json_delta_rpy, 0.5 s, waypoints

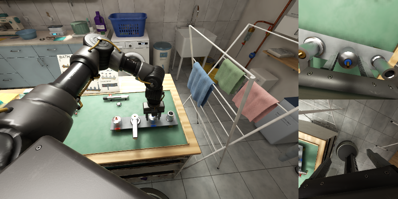R 340 -300 325, 0 0 -100, -42 -91 0, 110. L 495 181 77, 0 0 -100, 52 -85 0, 59. Base. Camera 122 34 648, 63 29 -72, 42 -91 0

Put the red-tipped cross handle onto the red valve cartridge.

{"right": {"position": {"x": 0.6, "y": 0.2, "z": 0.0}}, "left": {"position": {"x": -0.4, "y": 0.5, "z": 11.8}, "grip": 0.54}}
